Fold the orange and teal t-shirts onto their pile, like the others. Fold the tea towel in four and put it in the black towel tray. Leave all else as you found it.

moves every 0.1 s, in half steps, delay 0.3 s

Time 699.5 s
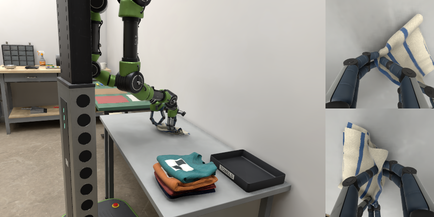C516 R522633614503600509461509408001t500491643i512509645m488509645e465548528 L499632635509600500600491497000t500508643i512490646m488490646e397548622

hold
hold
L500496500
hold
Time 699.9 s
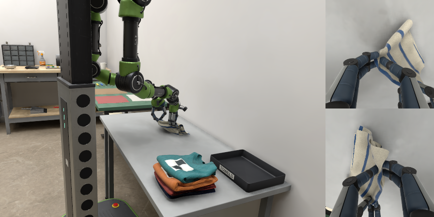C516 R524626615503600509461509408001t500491643i512509645m488509646e465548528 L501626636509600499600491497000t500508643i512490646m488491646e397548621

hold
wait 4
R507480507502500498500 L507482505502502498500
R516464516503498496500 L516464514503506496500
R525446523505498493500 L525448521505508493500
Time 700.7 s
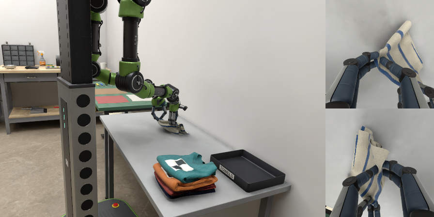C516 R524625615503600509461509408001t500491643i512509645m488509646e465548528 L501625636509600499600491497000t500508643i512490646m488491646e397548621

R527442527505498493500 L527442525507508493500
R527440527505498493500 L527440527507508493500
R527436527507498493500 L527438527507508493500
R529428527507496493500 L527428527507508493500
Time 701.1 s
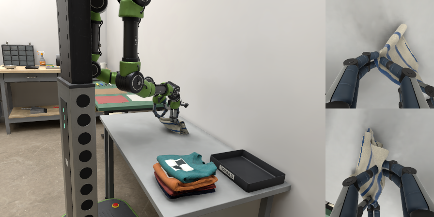C516 R527620618505599510462512408001t500491643i512509645m488509645e466548529 L504620639511599501599489494000t500508643i512490646m488491645e397548621

R529416527507494493500 L527418527507508495500
R530408529507494491500 L529408527507508495500
R530402529507494491500 L529404527507508495500
R530402529507494491500 L529402527509508493500
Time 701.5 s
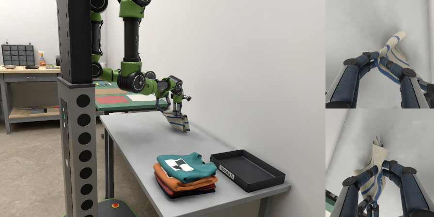C516 R531610622509599514464516408001t500491643i512509645m488509645e467548530 L508610643515599504598486489000t500508644i512490646m488491645e399548621

R532402528507494493500 L527402527509508493500
R532402528507494493500 L527402527509508493500
R532400528507494493500 L527402527509508493500
R530400529507492491500 L527402527507508495500
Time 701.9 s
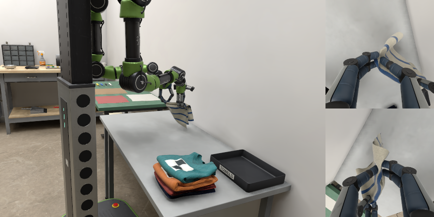C516 R536596627512598518468521408001t500491643i512509645m488509645e469548533 L513596647518598508597483484000t500508644i512491646m488491645e402548622

R527404527 L527406525507506495500
R520430520503496494500 L520430520505504495500
L511460511504502498500
R502484504502498498500
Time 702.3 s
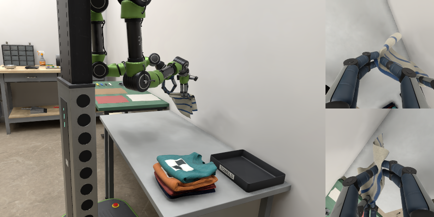C516 R541581631516596522472526407001t500491643i512509645m488509645e473548537 L518581652522597511596481479000t500508644i512491646m488491645e407548623

hold
R498496498 L498496498
hold
hold
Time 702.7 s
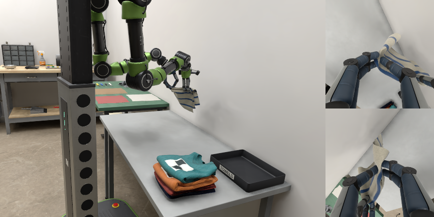C516 R544574634517596523474527407001t500491643i512509645m488509645e475547540 L520574654523596513595480478000t500508644i512491646m488491645e411548625

hold
hold
hold
hold
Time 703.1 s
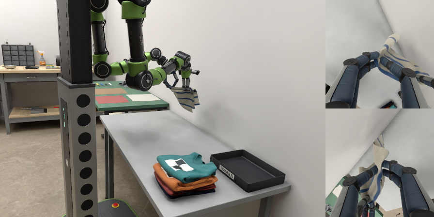C516 R544574633517596524474528407001t500491643i512509645m488509645e475547540 L520574654523596513595480478000t500508644i512491646m488491645e411548625

hold
hold
hold
hold
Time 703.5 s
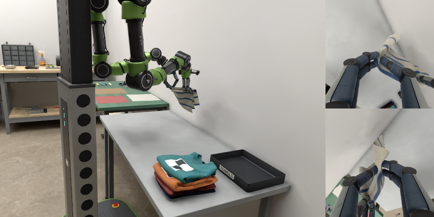C516 R544574634517596524474528407001t500491643i512509645m488509645e475547540 L520574654523596513595480478000t500508644i512491646m488491645e411548625

B497495496
B493486490
B488475482
B483466475
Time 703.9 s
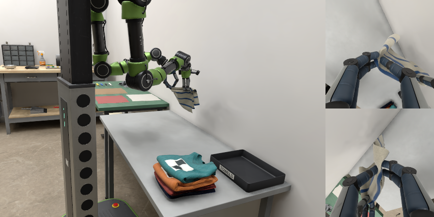C516 R544574633517596524474528407001t500491643i512509645m488509645e475547540 L520574654523596513595480478000t500508644i512491646m488491645e411548625

R502498486 B477457468
B473450463
B470444459
B468441456
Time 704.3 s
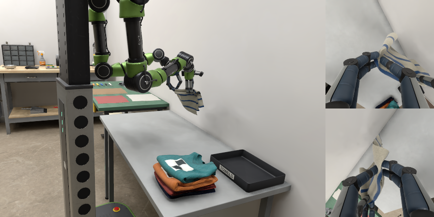C516 R549574615519596522469527409001t500491643i512509645m488509645e475548528 L526575637524596511594480472000t500508644i512491646m488491645e415548615

B467439455
B467439454
B468440455
B470443457
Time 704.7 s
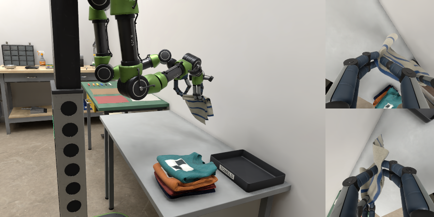C516 R556574572521596520458528413001t500491643i512509645m488509645e472548497 L536574596525596508590480461000t500508644i512491646m488491645e422548590

B473448461
B476455466
B480463473
B486472480
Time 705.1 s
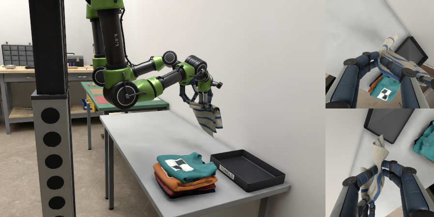C516 R558574527523596518448528419001t500491643i512509645m488509645e466547463 L541574554526596506584480450000t500508644i512491646m488491645e428548562

B491482487
B496492494
hold
hold
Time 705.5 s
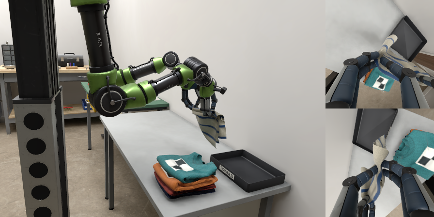C516 R556574501525595516442528423001t500491643i512509645m488509645e459547441 L541574529526596504581480444000t500508644i512491646m488491645e429548543

hold
hold
hold
hold
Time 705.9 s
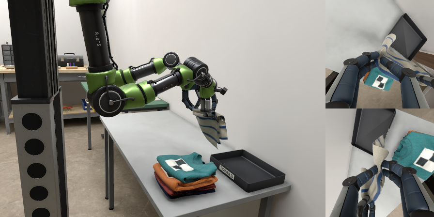C516 R556574500525596516442528424001t500491643i512509645m488509645e458547439 L542574528526596503580480444000t500508644i512491646m488491645e430548541

hold
hold
hold
hold
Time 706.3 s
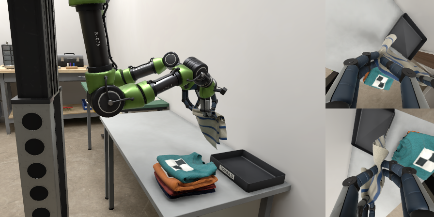C516 R556574500525596516442528424001t500491643i512509645m488509645e458547439 L541574527526596503580480444000t500508644i512491646m488491645e429548541

hold
hold
hold
R534494496 L534494494
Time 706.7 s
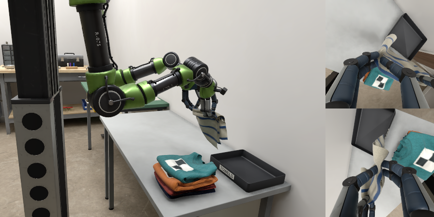C516 R556574500525596516442528424001t500491643i512509645m488509645e458547439 L541574528526596503580480444000t500508644i512491646m488491645e430548541

R571490491 L571492491
R605486487 L605488487
R619488486 L619488486
R623486485 L621486486
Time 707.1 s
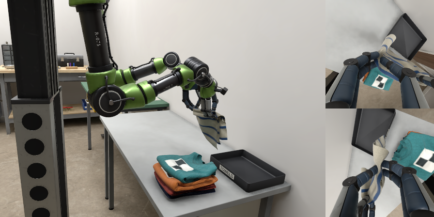C516 R558574500525596516442528424001t500491643i512509645m488509645e458547439 L543574527526596503580480444000t500508644i512491646m488491645e430548541

R619484484 L619484486
R617482484 L615482486
R617482484 L615482486
R619482486 L617482486
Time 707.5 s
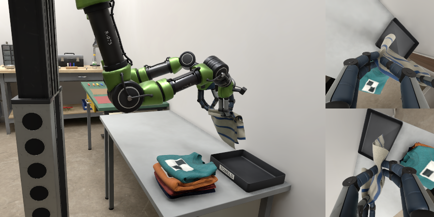C516 R576572498524596516442527424001t500491643i512509645m488509645e472544444 L562573525526597503580480444000t500508644i512491646m488491645e447545540

R615484488 L615484486
R600486490 L598486490500500498500
R576490495 L576490493
R558490497 L558492497
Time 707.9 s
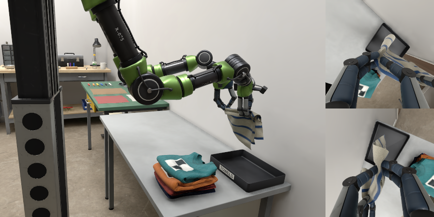C516 R595570496524596516442527423001t500491643i512509645m488509645e488538447 L580570523526597503580480444000t500508644i512491646m488491645e464539538

R544492499 L544492499
R530492498 L530492500
hold
hold
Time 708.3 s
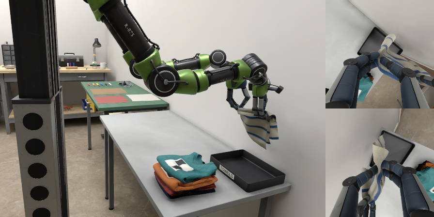C516 R608569495524596516442527424001t500491643i512509645m488509645e500531449 L593569522526597503580480444000t500508644i512491646m488491645e477532537

hold
hold
hold
hold
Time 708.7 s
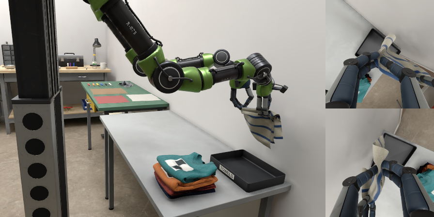C516 R611568495525596516442528424001t500491643i512509645m488509645e503529449 L596569522526596503580480444000t500508644i512491646m488491645e481529537

hold
R496498502
L496498500
hold
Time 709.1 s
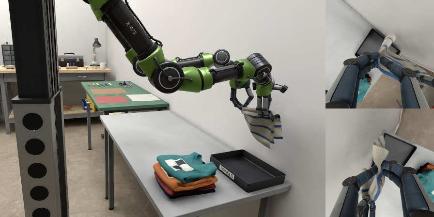C516 R611568495525596516442528424001t500491643i512509645m488509645e503529449 L596569522527596503580480444000t500508644i512491646m488491645e481529537

hold
hold
hold
hold
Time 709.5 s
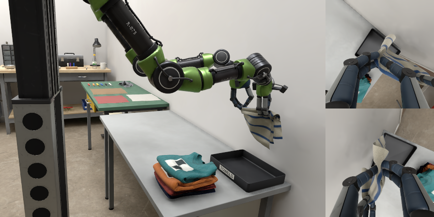C516 R611568495525596516442528424001t500491643i512509645m488509645e503529449 L596569522527596503580480444000t500508644i512491646m488491645e481529537

hold
R496504500e506502501 L498504500e504504502
R496516500e506514501 L498516500e504514502
R496532500e506530501 L498532500e504532502
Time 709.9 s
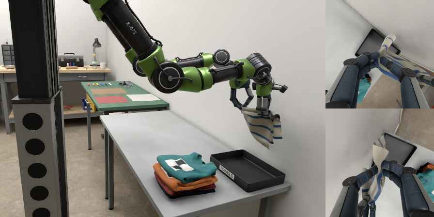C516 R611568495525596516442528424001t500491643i512509645m488509645e503529449 L596569522527596503580480444000t500508644i512491646m488491645e481529537

R498548500e506544501 L498550500e504546502
R498564500e506552501 L498564500e502554502
R498566500e504554500 L498568500e502556502
R498564500e504554500 L498564500e502556502
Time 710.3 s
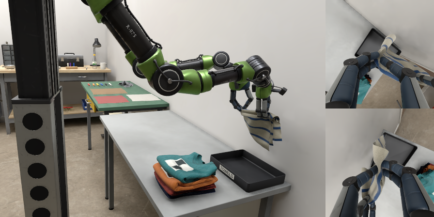C516 R611571495525596516442528424001t500491643i512509645m488509645e503531449 L596572522527596503580480444000t500508644i512491646m488491645e481531537

R498558498e504554500 L496558500e502556502
R496556498e506554501 L496556500e504556502
R496554498e506554501 L496556500e504556502
R496554500e506554501 L498554500e504556502
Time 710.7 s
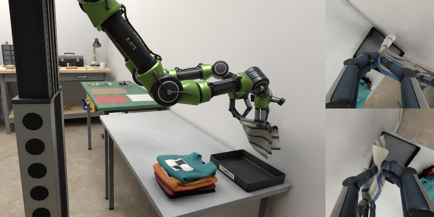C516 R611582495525596516442528424001t500491643i512509645m488509645e503539449 L596582522527596503580480444000t500508644i512491646m488491645e481540537

R498556500e506554501 L498556500e504556500
R498558500e506554501 L498558500e504556500
R498556500e506554501 L498558500e504556500
R498554500e506554501 L498556500e504556500
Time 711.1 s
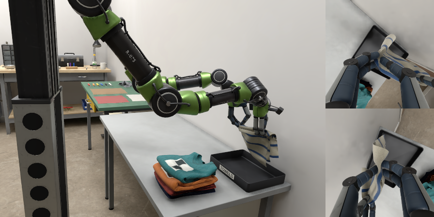C516 R611590495525596516442528424001t500491643i512509645m488509645e503548449 L596591522527596503580480444000t500508644i512491646m488491645e480549537

R498548500e506554501 L496548500e504556500
R498536500e506546501 L496534500e504548502
hold
L498506500
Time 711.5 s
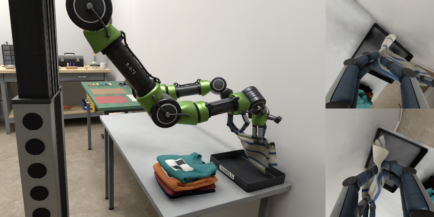C516 R611600495525596516442528424001t500491643i512509645m488509645e503557449 L596600522527596503580480444000t500508644i512491646m488491645e481558537

R496500500
hold
hold
hold
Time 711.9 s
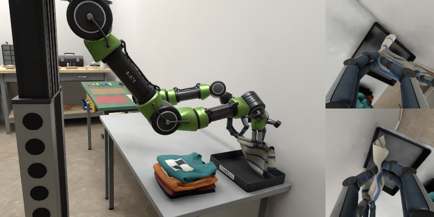C516 R611603495525596516442528424001t500491643i512509645m488509645e503563449 L596603522527596503580480444000t500508644i512491646m488491645e481564537

hold
hold
hold
hold
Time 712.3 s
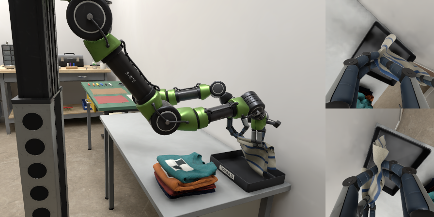C516 R611603495525596516442528424001t500491643i512509645m488509645e503564449 L596604522527596503580480444000t500508644i512491646m488491645e481564537

hold
hold
hold
hold
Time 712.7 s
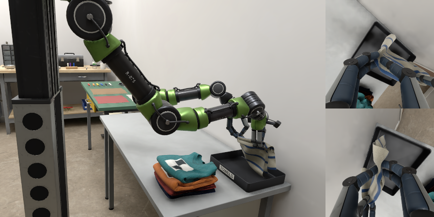C516 R611603495525596516442528424001t500491643i512509645m488509645e503564449 L596604522527596503580480444000t500508644i512491646m488491645e481564537

hold
R507508505498498502500 L507510505498496500500
R515520510498498504500 L515520510496494502500
R522530516 L522530516497494504500
R524536517498500504500 L526534517497494504500
R520536514498500504500 L520536514496492502500
R515538508498500502500 L515536510498492500500
R509538505 L509538505498490498500
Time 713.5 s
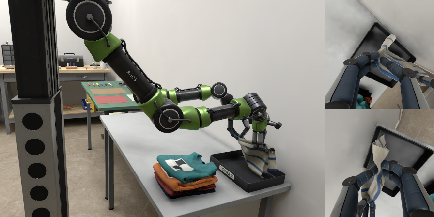C516 R613606496523596515442526423001t500491643i512509645m488509645e506561450 L598606523525597502582480446000t500508644i512491646m488491645e483563537

R504538503 L504538503498490498500
R498534500 L498536500498490498500
R492532497 L492532497500492498500
R487530495502500498500 L487530495500492498500
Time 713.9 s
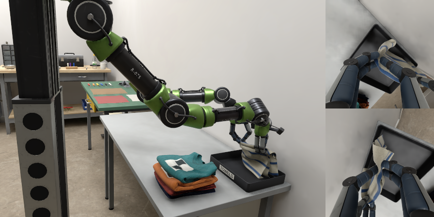C516 R616612498521597515441525423001t500491643i512509645m488509645e510558452 L601612525524597502584480450000t500508644i512491646m488491645e486560538

R483528494 L483528494500492496500
R481528492 L481528494500492496500
R481526492500500498500 L481528492500492496500
R479524490500500496500 L479526490500492496500
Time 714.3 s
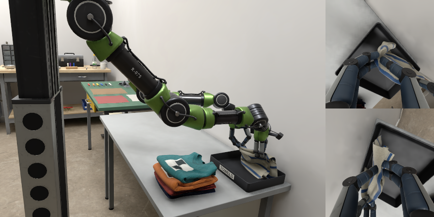C516 R616617498522597515442525423001t500491643i512509645m488509645e510557452 L601618525525597503586479454000t500508644i512491646m488491645e485561537

R475524491 L475526491500492498500
R471524489502500498500 L471524489500492498500
R470522487502500498500 L470522487500494498500
R468524488 L470524487500494498500
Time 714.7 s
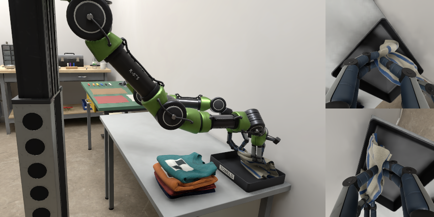C516 R613622496523596515442526423001t500491643i512509645m488509645e507560451 L598622524526596503588477458000t500508644i512491646m488491645e482563537

R470522487502500498500 L472522487500494498500
R477516493 L477516493
L487508495
L494502499500498498500
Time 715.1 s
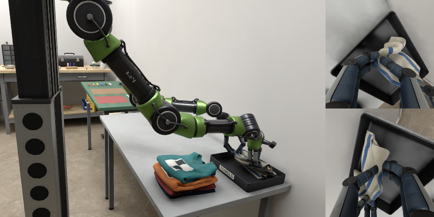C516 R609626495524596516442527423001t500491643i512509645m488509645e503564449 L594626522527596504589476461000t500508644i512491646m488491645e477567536

hold
hold
hold
hold
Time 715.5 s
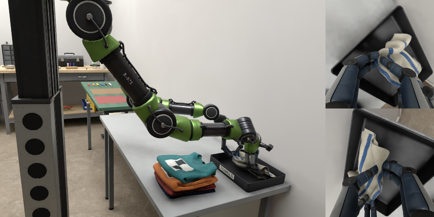C516 R607628494524596516442528423001t500491643i512509645m488509645e500566448 L592628521528596505590476463000t500508644i512491646m488491645e475568535

R489498495 L490498497
R481498492 L481498494
R475500489 L473500491
R473498489 L471498489
R473498489 L469500490
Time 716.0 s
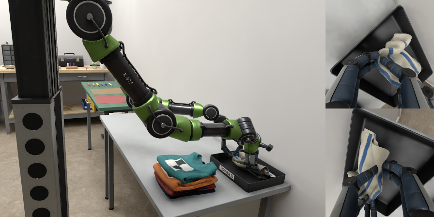C516 R606628494524596516442528423001t500491643i512509645m488509645e500566448 L592628521528596505590475463000t500508644i512491646m488491645e474568535

R471500489 L471500491
R473500489 L471500491
R471500489 L471500491
R471500489 L471498489
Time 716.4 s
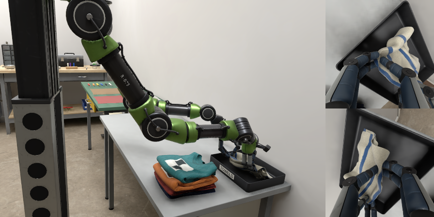C516 R603628492524596516442528423001t500491643i512509645m488509645e496569447 L588628520528596505590475463000t500508644i512491646m488491645e471571535

R473498489 L471500491
R479500492 L477500493
R487498495
hold
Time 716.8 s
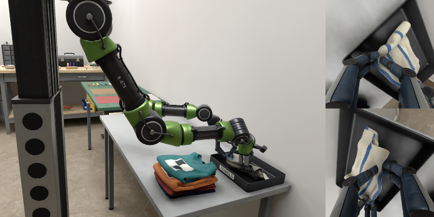C516 R599628490525596516442528423001t500491643i512509645m488509645e491572445 L584629518528596505590475463000t500508644i512491646m488491645e466573535

hold
hold
R498506500 L498506500
R498514498500500498500 L498512500
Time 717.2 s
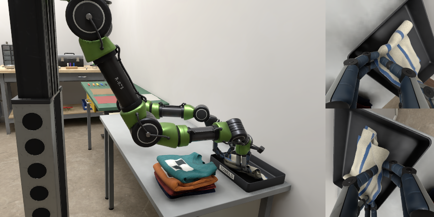C516 R596628489524596516442528423001t500491643i512509645m488509645e489573445 L581629517528596505590475463000t500508644i512491646m488491645e464574535

R498520498 L498520498
R498522498 L498522498502500498500
R498524498500500498500 L498524498
R498524498502500498500 L498524500
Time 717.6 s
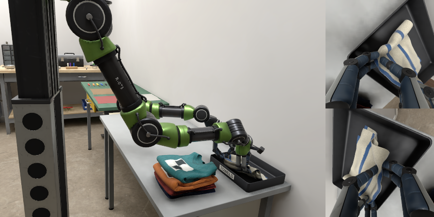C516 R596629489524596516442528423001t500491643i512509645m488509645e489573444 L581629517528596505590476463000t500508644i512491646m488491645e464574535

R502518500 L502520502500500498500
R504514502502500498500 L506514501500500496500
R511508505 L510510503
R513506505500500496500 L511506505
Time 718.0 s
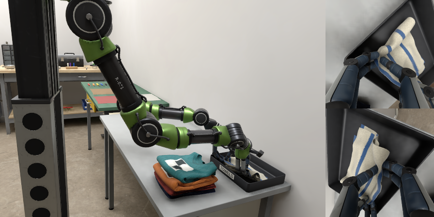C516 R596633489525595516443528423001t500491643i512509645m488509645e489573444 L581634517529596505590475463000t500508644i512491646m488491645e464574535

R513506505 L513506505502500498500
R511506505 L511504505
R508504503502500498500 L508504503502500498500
hold
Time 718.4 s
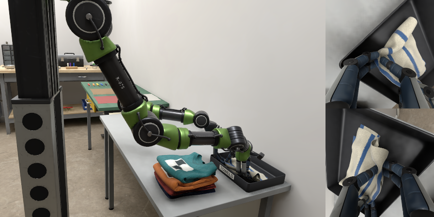C516 R598635489526595517443529423001t500491643i512509645m488509645e490572445 L582636517530595505589474463000t500508644i512491646m488491645e465573535

R500500500
hold
hold
hold
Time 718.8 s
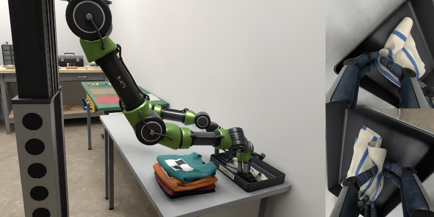C516 R600636490528595517443530423001t500491643i512509645m488509645e492571445 L584637518531595506589473463000t500508644i512491646m488491645e467573535

hold
R494494499498502504500 L496494498498502504500
R491492495497504506500 L494490497497504506500
R487488493495504511500 L492486497495504511500
R487488493495504511500 L489486495495504511500
R485486494495504513500 L489486495495504513500
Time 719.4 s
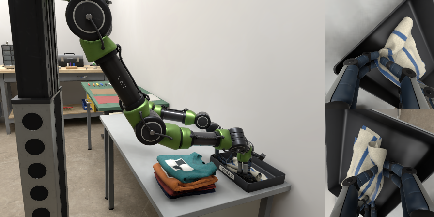C516 R599636490527595517443530424001t500491643i512509645m488509645e492572445 L584637518530595506589474463000t500508644i512491646m488491645e467573535

R487486493495504511500 L489486495495504511500
R489488495495504509500
L496492498497502504500
hold
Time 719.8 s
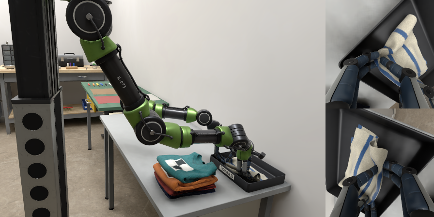C516 R597634489522597514440525424001t500492643i512509645m488509645e492572445 L583635517525597503590478461000t500508644i512491646m488491645e468572535

L498496500
hold
hold
Rt500506498i500495498m500494498 Lt500493497i500507498m500506498
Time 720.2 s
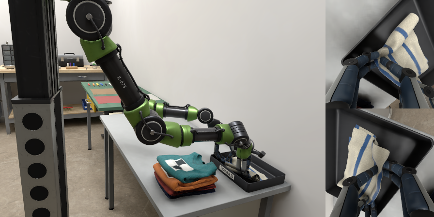C516 R597633488519597512438522425001t500492643i512509645m488509645e492571446 L582634517522598501590480461000t500508644i512491646m488491645e469572535

R498496500500500502500t500499500i500500499m500500499 L498496500500500502500t500500499i500501499m500500499
R498494500t500493502i500506501m500505501 L498494500t500507501i500495500m500494501
R498492500t500491503i500507502m500507501 L498492500498500504500t500508502i500494501m500493501
R496492500498500502500t500486502i500512502m500512501 L496492500t500514502i500487501m500487501
R496490500t500491501 L496490500t500510501i500490501m500491501
R494488501m500506500 L494490499500500500500
